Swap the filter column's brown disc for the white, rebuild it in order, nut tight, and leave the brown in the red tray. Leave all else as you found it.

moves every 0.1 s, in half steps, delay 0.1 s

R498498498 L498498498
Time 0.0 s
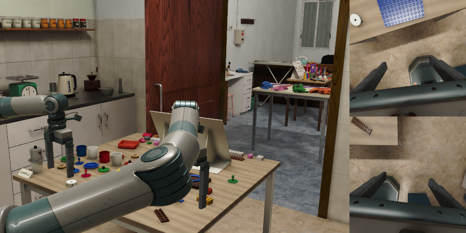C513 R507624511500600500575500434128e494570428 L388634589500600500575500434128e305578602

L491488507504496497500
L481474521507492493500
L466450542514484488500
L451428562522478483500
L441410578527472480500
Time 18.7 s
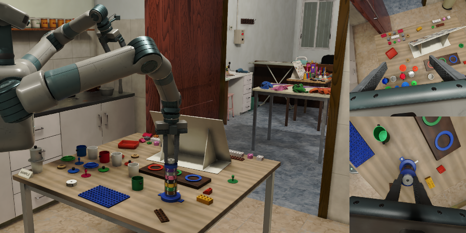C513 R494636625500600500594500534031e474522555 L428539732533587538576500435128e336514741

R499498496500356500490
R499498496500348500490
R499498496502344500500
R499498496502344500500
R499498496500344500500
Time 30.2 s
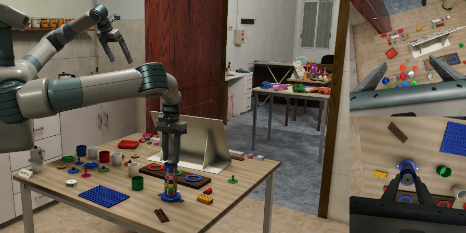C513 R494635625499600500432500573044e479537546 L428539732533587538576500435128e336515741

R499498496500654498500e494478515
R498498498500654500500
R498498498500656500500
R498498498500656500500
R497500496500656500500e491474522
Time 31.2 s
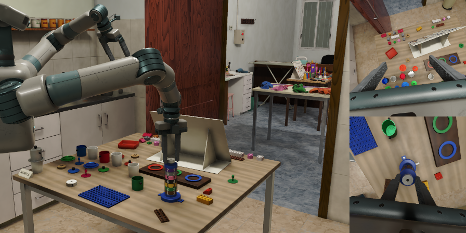C513 R494635625500600500596500529044e476527552 L428539732533587538576500435128e336515741

R499498496500482500460
R497498496500418500460
R499496496500376500500
R499496496500356500500
R499496496500348500500e509530491
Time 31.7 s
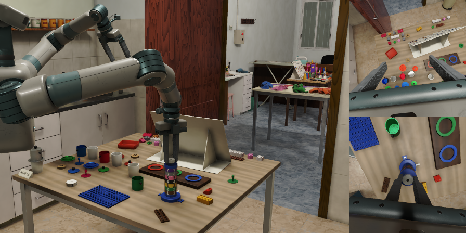C513 R494635625500600500574500567031e477530550 L428539732533587538576500435128e336515741

R500496498500346500500
R500496498500346500500
R500496498500346500500
R500496498500346500500
R500496498502344500500
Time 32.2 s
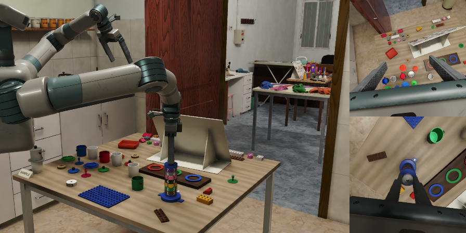C513 R494635625500600500480500598031e478535547 L428539732533587538576500435128e336515741

R500496498502344500500e505524493
R500496498502344500500
R500496498502346500500
R500494498502346500500
R500494498500346500500
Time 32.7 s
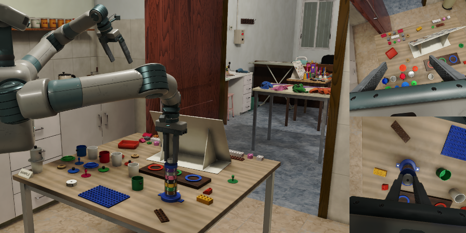C513 R494635625500600500406500533031e479539545 L428539732533587538576500435128e336515741

R500494498500344500500e503520495
R500494498500344500500
R500494498500344502500
R500494498500344502500e502518498
R500494498500346502500
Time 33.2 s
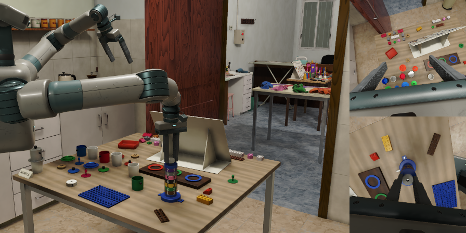C513 R494635625500600500424500435031e480543544 L428539732533587538576500435128e336515741

R500494498500346502500
R500494498500346500500e501510504
R499494496500344500500
R499494496500344500500
R499492496500344500500
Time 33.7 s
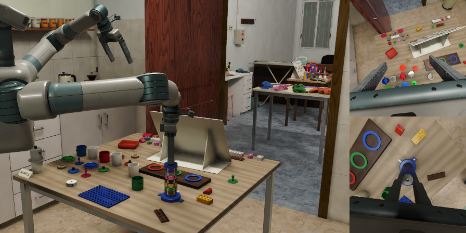C513 R494635625500600500518500402031e480545543 L428539732533587538576500435128e336515741

R500492498500344500500
R500492498500344500500
R500492498500352500500e500510502
R500492498500392500500e500506502
R500492498500436500500e499498506
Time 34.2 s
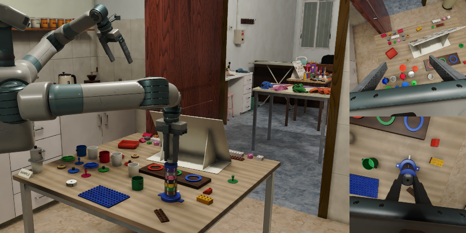C513 R494635625500600500592500461031e481548542 L428539732533587538576500435128e336515741

hold
hold
hold
hold
R499492496500546500513
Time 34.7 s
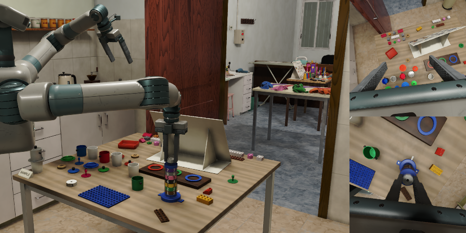C513 R494635625500600500596500472031e480548543 L428539732533587538576500435128e337515741

R499494496500594500500
R497498496500632500500
R497502496500646500500
R498500498500652500500e499492506
R498498498500654500500
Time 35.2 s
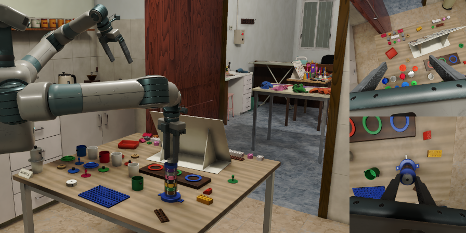C513 R495634625500600500550500413044e480547543 L428539732533587538576500435128e337515741

R498498498500654500500
R497498496500654500500e498486512
R497500496500656500500
R500498498500656500500
R500498498500656500500
